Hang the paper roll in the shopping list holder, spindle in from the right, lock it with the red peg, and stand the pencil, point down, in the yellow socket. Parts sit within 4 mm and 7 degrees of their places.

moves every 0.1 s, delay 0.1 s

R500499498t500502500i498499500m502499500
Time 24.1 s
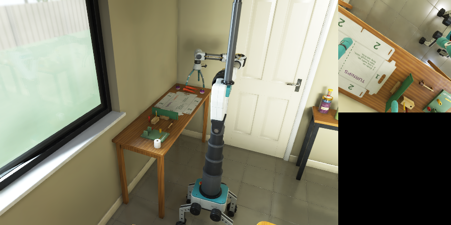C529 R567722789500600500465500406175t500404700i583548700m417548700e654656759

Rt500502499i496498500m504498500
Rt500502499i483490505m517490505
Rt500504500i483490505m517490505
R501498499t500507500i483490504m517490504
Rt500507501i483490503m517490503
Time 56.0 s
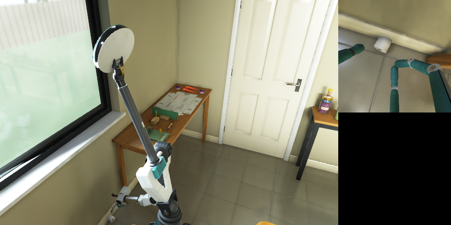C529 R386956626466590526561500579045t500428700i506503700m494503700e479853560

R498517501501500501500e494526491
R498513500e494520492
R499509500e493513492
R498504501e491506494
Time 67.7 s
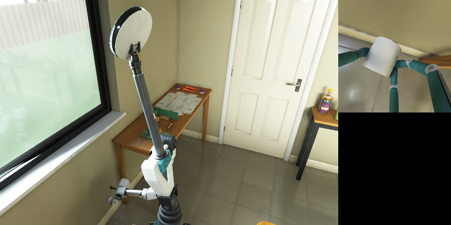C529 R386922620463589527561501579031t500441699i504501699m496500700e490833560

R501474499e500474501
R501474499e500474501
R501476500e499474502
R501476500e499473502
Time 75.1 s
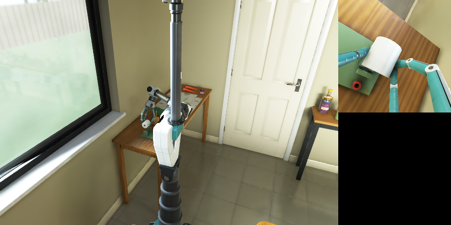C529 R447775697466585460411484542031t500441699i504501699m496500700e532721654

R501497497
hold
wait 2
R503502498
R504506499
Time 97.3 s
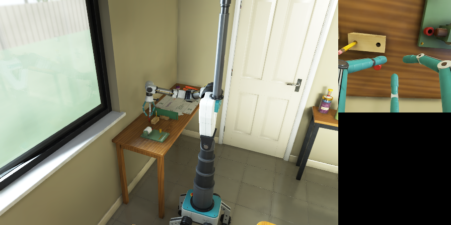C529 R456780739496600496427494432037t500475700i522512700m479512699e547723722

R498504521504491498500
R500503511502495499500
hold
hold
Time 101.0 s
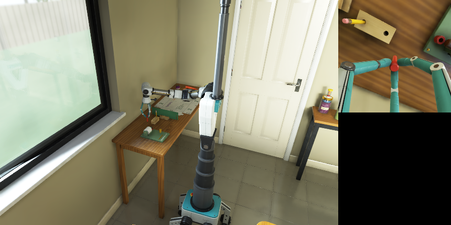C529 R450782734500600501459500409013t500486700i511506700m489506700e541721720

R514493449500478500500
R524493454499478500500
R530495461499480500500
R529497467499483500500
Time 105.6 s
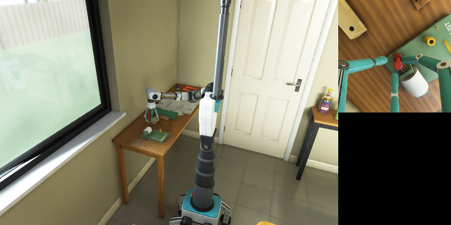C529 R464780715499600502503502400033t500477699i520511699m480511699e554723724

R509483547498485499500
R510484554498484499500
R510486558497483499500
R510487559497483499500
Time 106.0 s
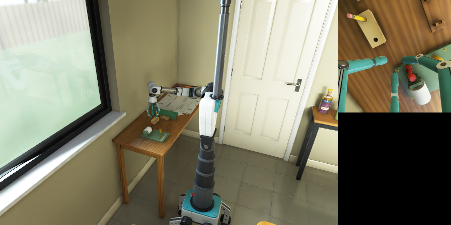C529 R467774733501600498521498402033t500477699i520511699m480511699e557716729

R510489553498484499500
R509490547499486500500
R508493540499487500500
R507496535499489500500
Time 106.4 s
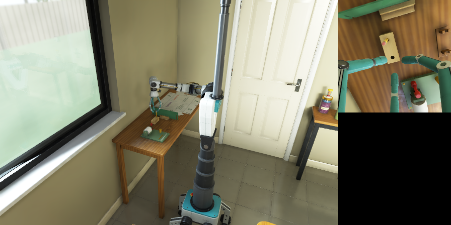C529 R469772750502600496538495408033t500477699i520511699m480511699e557711731

R505500527499492499500
R504502519500495500500
R503502510500497500500
hold
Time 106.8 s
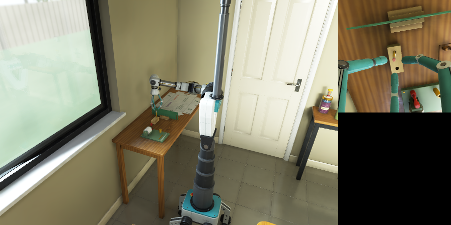C529 R471773758503600494545494411033t500477699i520511699m480511699e556710731

hold
hold
R500506498
R500514497
R501523496
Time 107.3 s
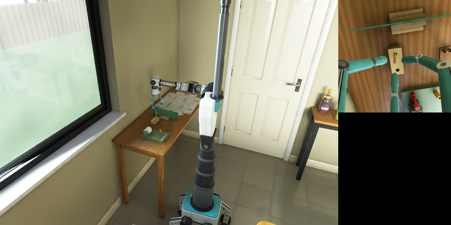C529 R471774759503600495545494411033t500477699i520511699m480511699e556710731

R501527496
R502527496
R501523496
R502519497
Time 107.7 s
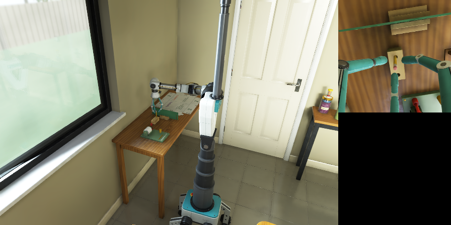C529 R471783758503600494545494411033t500477699i520511699m480511699e556714730

R502515497
R502509498
hold
R501500499
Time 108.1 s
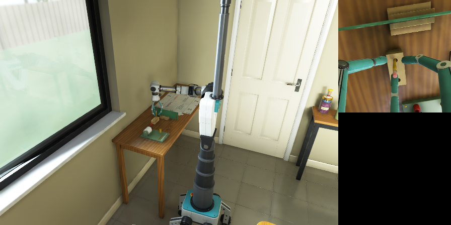C529 R471788757503600494545494411033t500477699i520511699m480511699e556715729

hold
hold
Rt500504502i495497502m505497502
hold
Rt500505501i495497501m505497501
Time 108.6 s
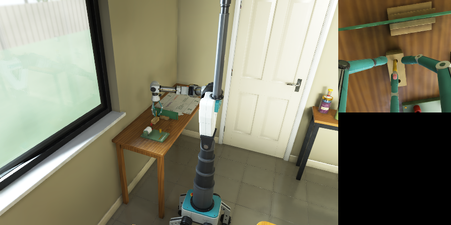C529 R471788758503600495545494411026t500480701i516509701m484509701e556715729

Rt500508499i492496499m508496499
Rt500509499i492495499m509495499
Rt500508499i492496499m508495499
Rt500507499
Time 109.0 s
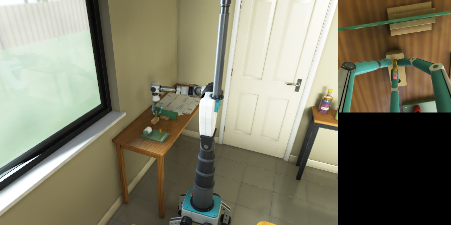C529 R471788758503600495545494411006t500489700i508504700m493504700e556715729

Rm502499499
Rt500508499i496498499m503498498
Rt500508498i495496497m504497497
Rt500509498i493494497m505496497
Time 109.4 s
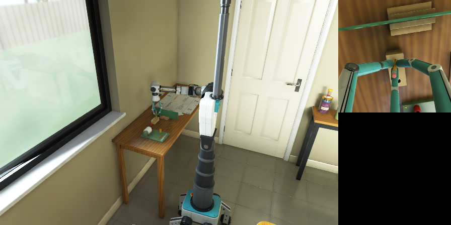C529 R471788758503600495545494411004t500493700i507505700m493505700e556715729

Rt500508497i492492496m507495497
Rt500508497i491491496m508494497
Rt500508496i492490496m508493497
R500494498
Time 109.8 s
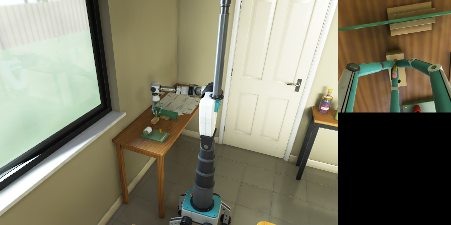C529 R471788758503600495545494411003t500493700i507505700m493504699e556715729

R500487499
R501476498
R501467496
R503465487
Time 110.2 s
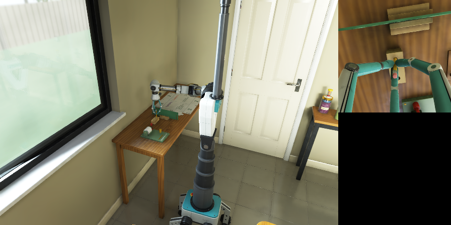C529 R471782757503600495545494411003t500493699i508503700m494504700e557713730

R505471474501500501500
R508480459
R511488447502500501500
R512492439
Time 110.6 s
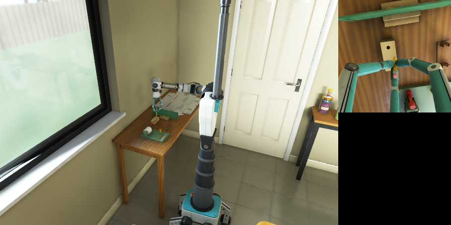C529 R473775746502600496545496411003t500493699i508503700m494504700e562713732

R513496435
R513498433501500501500
R514499433
R513499437501499501500
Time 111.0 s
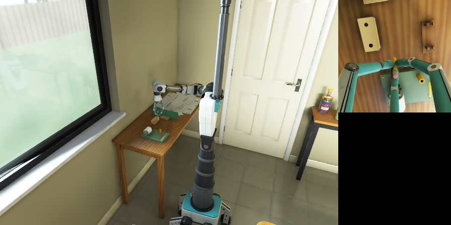C529 R478774724501600499545499411003t500493699i508503700m494504700e568715732

R511499444e503505498
R510501452501499500500
R508501458
R508503464
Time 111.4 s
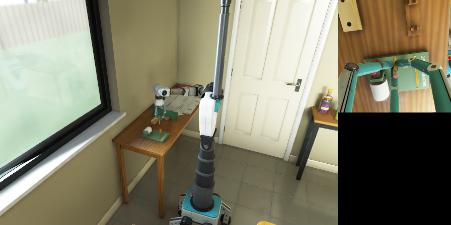C529 R481774707500600500546500411002t500493699i508503700m494504700e568718731

R506503471
R504504480
hold
hold
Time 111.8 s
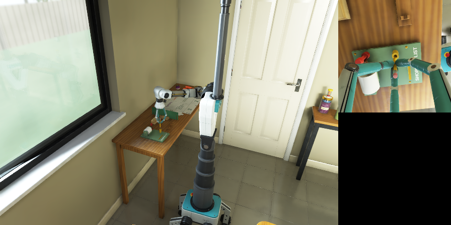C529 R483776699500600500546500411002t500493699i508503700m494504700e567720730

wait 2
R500499499
R500500499501500499500
R499502499
R500503499501501499500
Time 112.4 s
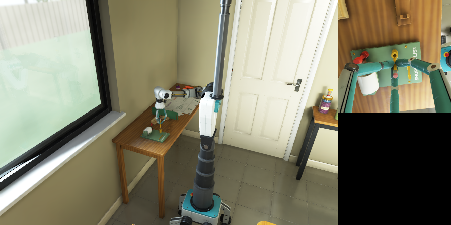C529 R482776700501600500546500411002t500493699i508503700m494504700e567720730

R500505498
R501506498
R501506498
R500506499
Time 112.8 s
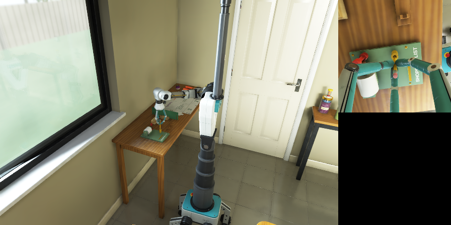C529 R482779699501600501545500411002t500493699i508503700m494504700e567721729

R500506499
R500506498
R501506498
R501506498
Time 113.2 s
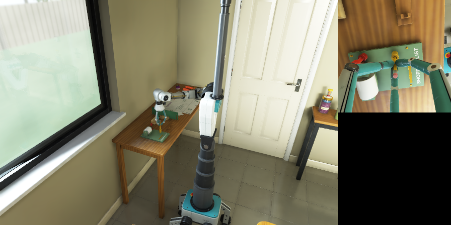C529 R482781699501600501545500411002t500493699i508503700m494504700e567722729

R501506499
R501499499
hold
hold
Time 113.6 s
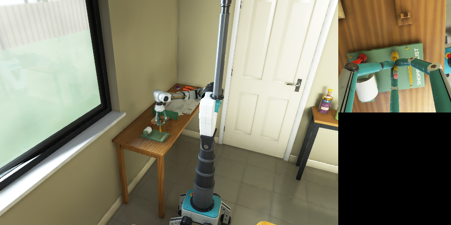C529 R482782699501600501545500411002t500493699i508503700m494504700e567722729

hold
hold
hold
R500498499
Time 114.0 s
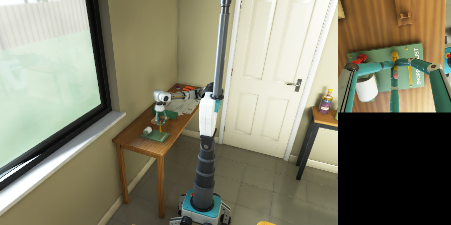C529 R482782699501600501545500411003t500493699i508503700m494504700e567722729

R501495499
R501491499
hold
hold
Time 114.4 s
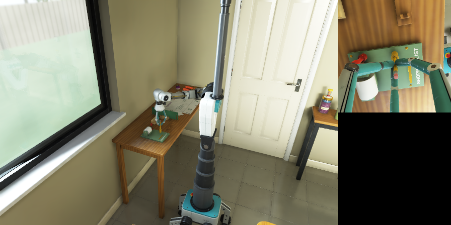C529 R483780700501600501545500411003t500493699i508503700m493504700e567721729

hold
R500498499
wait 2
R500499499500499499500
R500499499499499499500
R500501499498499499500
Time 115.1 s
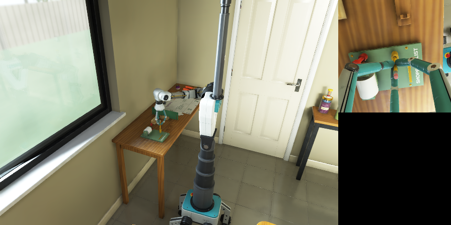C529 R482780700502600501546500411003t500493699i508503700m493504700e566721729

R500503499
R500504499
R501505499
R501505499
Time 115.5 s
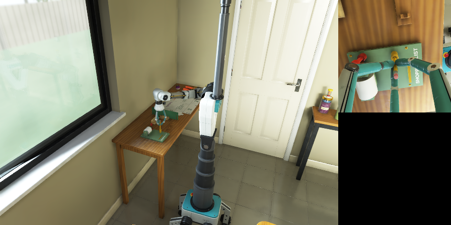C529 R482781700502600499546498411003t500493699i508503700m493504700e567721729

R501505499
R501505499
R500505498
R500505498
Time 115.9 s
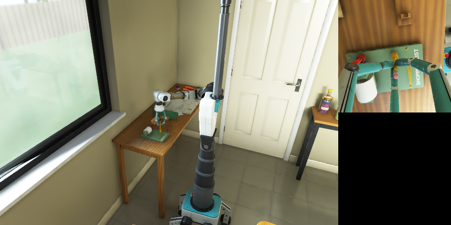C529 R482783700503600499546498411003t500493699i508503700m494504700e567722729

R500505498
R501505499
R501506499
R501504499
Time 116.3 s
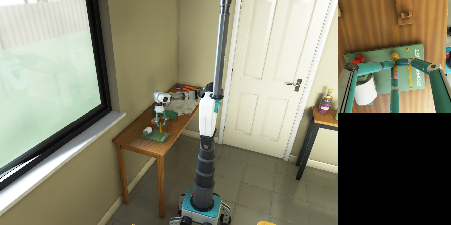C529 R482785700503600499546498411003t500493699i508503700m493504700e567723728

hold
R500500499
hold
hold
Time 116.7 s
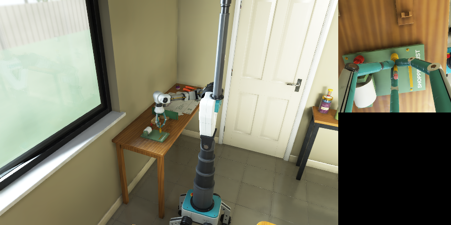C529 R482786700502600499546498411002t500493699i508503700m494504700e567723728

Rt500496499i505503500m495503499
Ri505503499
Rt500496499
Rt500493500i506504500m493504500
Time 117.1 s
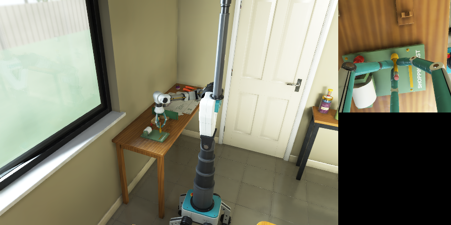C529 R482787700503600499546498411012t500489698i513505699m489506699e567723728

Rt500493501i503503500m495503501
Rm497502501
Rt500498501
Ri500501500
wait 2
R501492499t500494500i505503500m495503500
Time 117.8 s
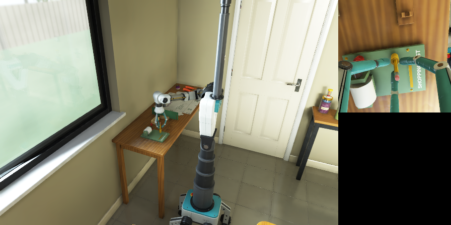C529 R482787700503600499546498411022t500483699i515509699m485509700e567723728

R500485499t500488500i510506500m490506500
R500476499t500487500i511507500m489506500
R500471498
R501464498i503502500e495479509
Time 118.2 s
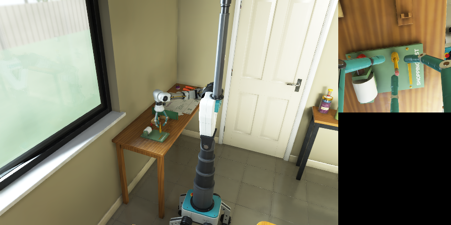C529 R482780700502600499546498411048t500469699i526515699m474515700e567721729

R501458498e495467514
R501455499e493463514
R501457499500500499500e495465513
R501465499e496472509
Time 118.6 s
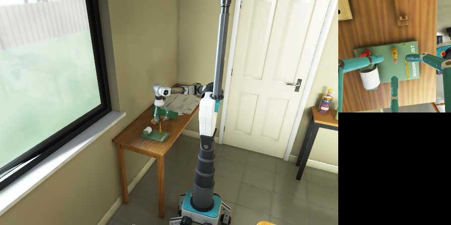C529 R482766700502600499546498411050t500469699i527516699m473515700e564710733

R501474499e498478507
R501484499
hold
hold
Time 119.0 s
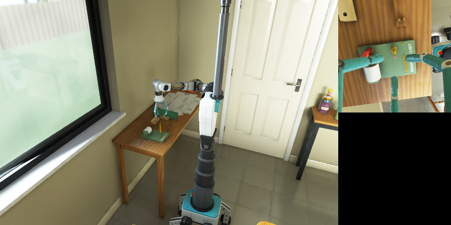C529 R482760700503600499546498411050t500469699i527516699m473515700e563705735

hold
R500499498
hold
hold
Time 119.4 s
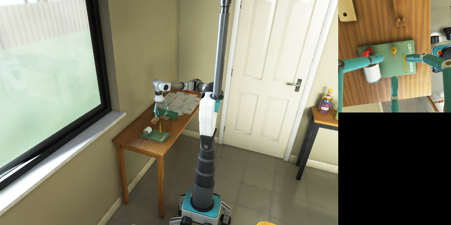C529 R482760700503600499546498411050t500469699i527516699m473515700e563705735

hold
hold
hold
hold
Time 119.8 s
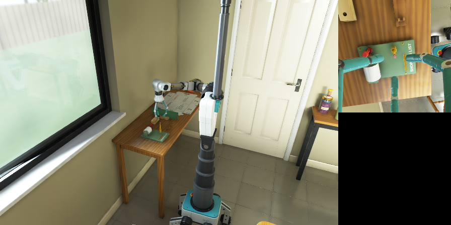C529 R482760700503600499546498411050t500469699i527516699m473515700e563705735

done
